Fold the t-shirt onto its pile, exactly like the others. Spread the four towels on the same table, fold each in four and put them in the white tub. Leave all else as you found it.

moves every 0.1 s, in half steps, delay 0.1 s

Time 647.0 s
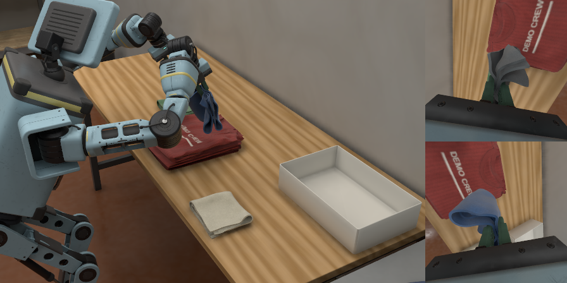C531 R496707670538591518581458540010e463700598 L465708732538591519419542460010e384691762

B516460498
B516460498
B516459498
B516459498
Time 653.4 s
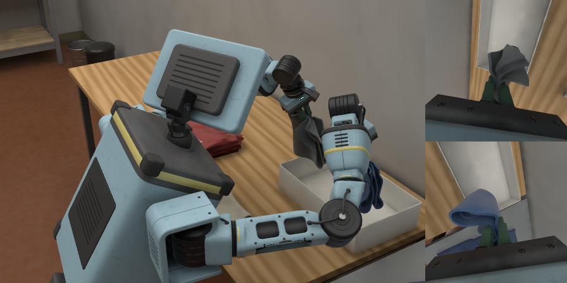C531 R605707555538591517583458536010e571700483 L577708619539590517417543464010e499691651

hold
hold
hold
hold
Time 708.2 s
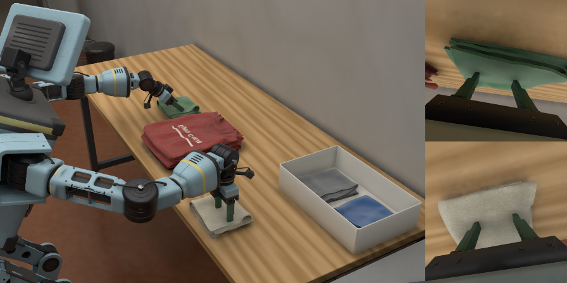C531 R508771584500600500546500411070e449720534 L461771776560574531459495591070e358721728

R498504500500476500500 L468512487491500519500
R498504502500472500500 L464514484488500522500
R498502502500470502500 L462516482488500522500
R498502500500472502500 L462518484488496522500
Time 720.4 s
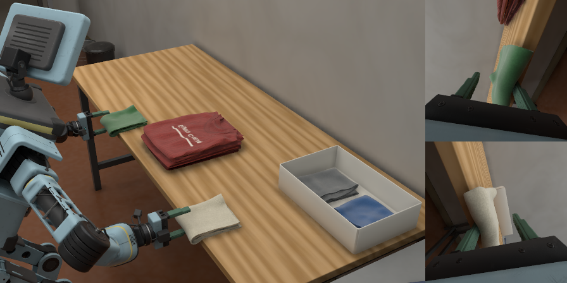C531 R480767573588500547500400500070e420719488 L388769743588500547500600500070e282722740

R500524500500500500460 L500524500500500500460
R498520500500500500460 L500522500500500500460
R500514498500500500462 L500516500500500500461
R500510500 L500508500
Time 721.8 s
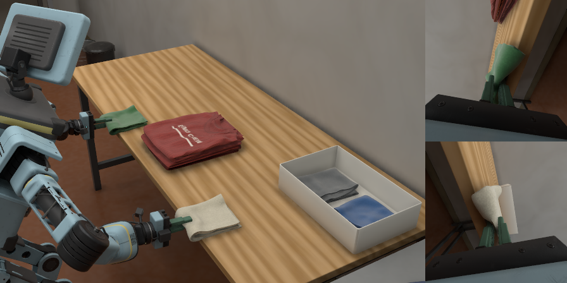C531 R481769573588511546510401505010e420718488 L390770744588511547490599495011e282722740

R508462503486500526500 L513460506486500524500
R510464504486500526500 L511462506486502524500
R511468506486502526500 L511466506486500524500
R511470508488502526500 L511468506486500526500
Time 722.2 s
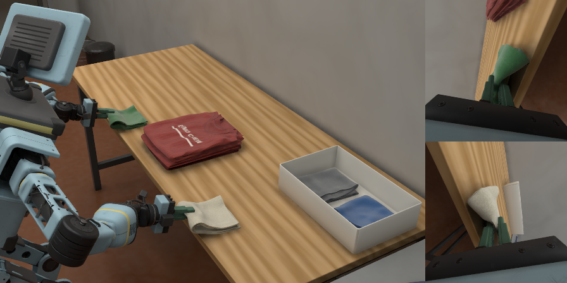C531 R483760574584532544528405515010e416711484 L393761745584531545473595485011e278714740

R513470506488500526500 L511470506486500526500
R513470506486500526500 L511470508486500526500
R513470506486500526500 L513470508486500526500
R513468508485500528500 L515468507486500526500
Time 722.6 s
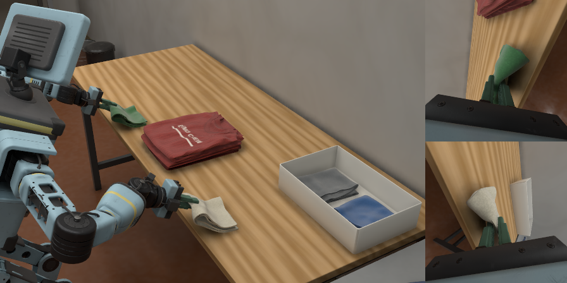C531 R486753576576551539545414524010e416708484 L395754747576551540455586476010e279711741

R515464508485500528500 L515466507486500526500
R516462511485500528500 L517462509486500526500e538490514
R516460511487500528500e540492531 L517458509486500526500
R516456511488500526500 L517456509486500526500
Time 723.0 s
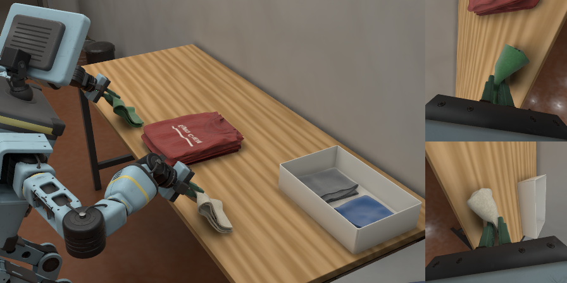C531 R489745578564569533561428532009e422708488 L399746749564569534439573468010e286709743

R516452511486500526500 L517456509486500526500
R513452510488500524500 L517450507488500522500
R510446512491500519500 L518444503491500519500
R508442511491500517500 L516440501491500517500
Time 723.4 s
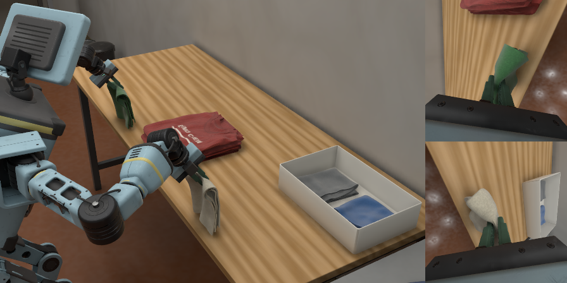C531 R493734580550582526573443538009e431705496 L403735750551582527427557461010e298707746

R509442510489500516500 L516440501492500515500
R508446511492500515500 L513446496492500515500
R508454515494500513500 L512454490494500513500
R500460522494500509500 L515460480497500508500
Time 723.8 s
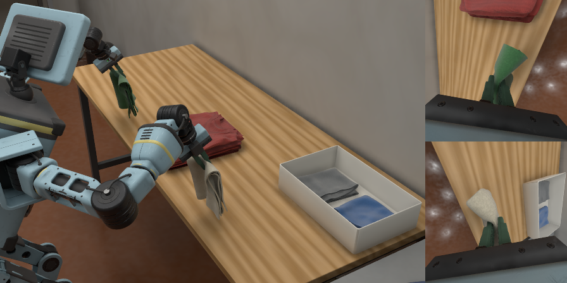C531 R495721583541589522579454541009e438701506 L406723749541589521421546458010e311702746

R490464535 L521466471497500506500e539474496
R482470546497500504500e520476542 L526470462e520482499
R477472555497500504500 L531470456499498504500e550482492
R472476560497500504500 L534476451e557484489
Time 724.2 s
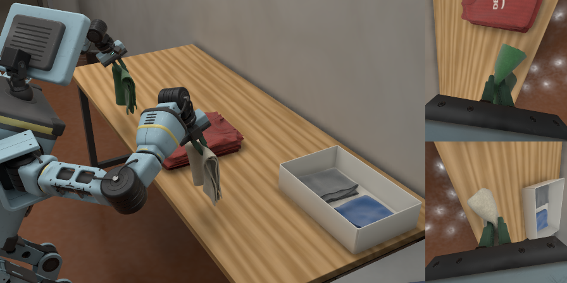C531 R492714591537591519580458543009e443697515 L411715742538591519420542458010e319697745

R472480560497500504500e510490528 L537480449497500504500e553482486
R474482559497500504500e517484556 L536482451
R475484557 L534484451498500502500
R477484557500500502500 L534484453
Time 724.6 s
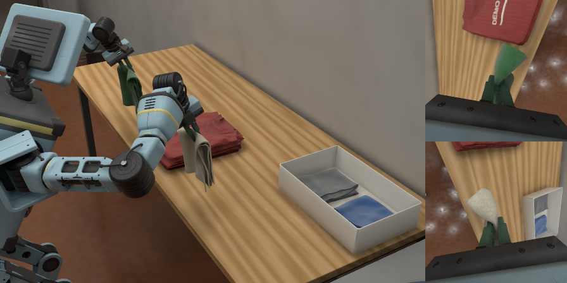C531 R486709604535592518581461543009e447693526 L419711731535592519419540457010e331694742

R479488553 L534488453
R481488552 L534488453
R481490554 L534488453
R479490553 L534490451
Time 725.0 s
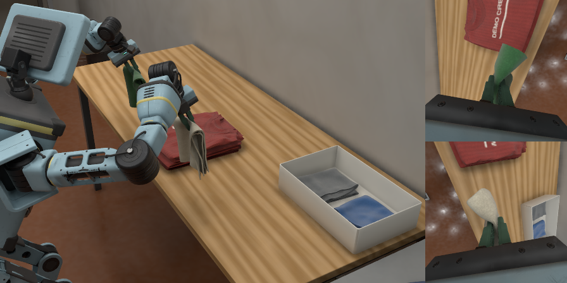C531 R482706616535592518581461543009e450690537 L427708720535592518419539457010e341691738

R479490551 L534492451
R481492552 L536494451e541480472
R481494554 L537494449e541482470
R482496550 L534494453
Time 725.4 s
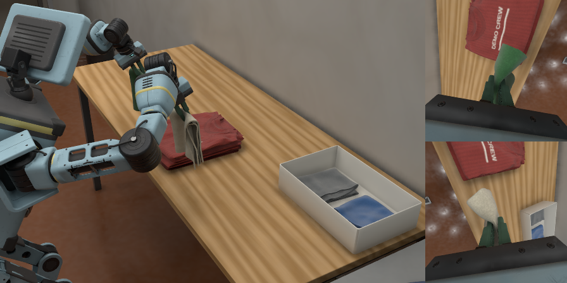C531 R477705628535592518581461543009e451688548 L434706709535592518419539456010e351688732

R485498542 L529498458
R486500534 L524498467
R490500525 L518498477
L508500487
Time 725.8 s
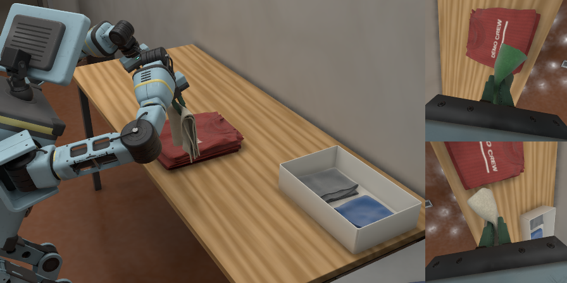C531 R474704637535592518581461543009e450686557 L440705701535592518419540457010e359686726

hold
R500498500
hold
hold
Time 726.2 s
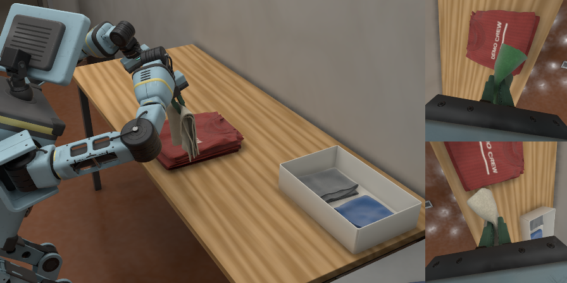C531 R474704638535592518581461543009e450686558 L441705700535592518419540457010e360686725

hold
hold
hold
hold
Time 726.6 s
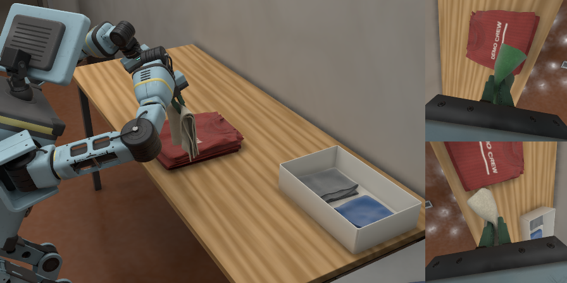C531 R474704638535592518581461543009e450686558 L441705700535592518419540457010e360686725

hold
hold
hold
hold
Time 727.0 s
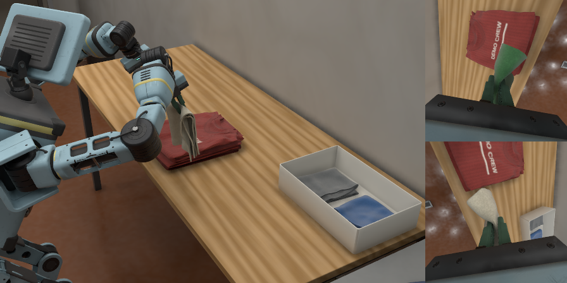C531 R474704638535592518581461543009e450686558 L441705700535592518419540457010e360686725

hold
B501499500
B502497500
B504495499
B506492499
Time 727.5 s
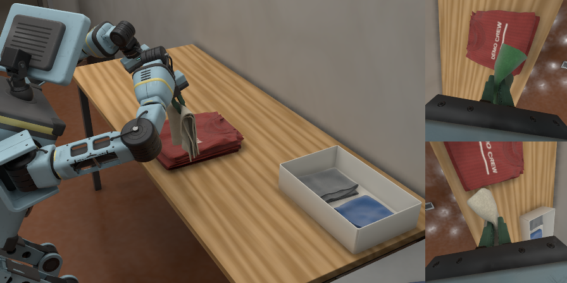C531 R474704638535592518581461543009e451686558 L441705700535592518419540457010e361686725

B508489499
B510486499
B512483499
B513481498
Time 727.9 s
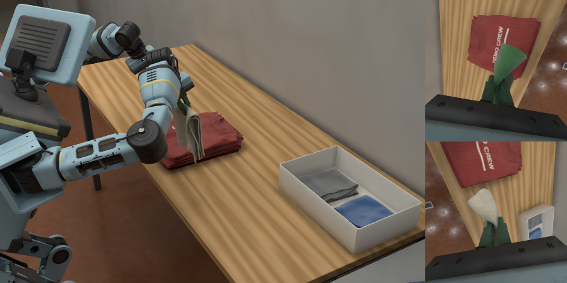C531 R480704635535592518581461543009e456686555 L447705697535592518419540457010e366686722

B515479498
B517476498
B519474498
B521472497
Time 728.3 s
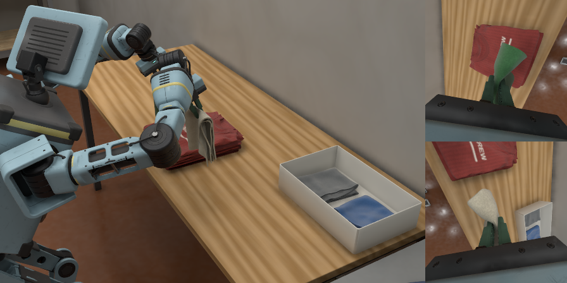C531 R490704629535592518582461542009e466686549 L458705691535592518419540457010e377686717

B522470497
B523468497
B524467497
B525466497
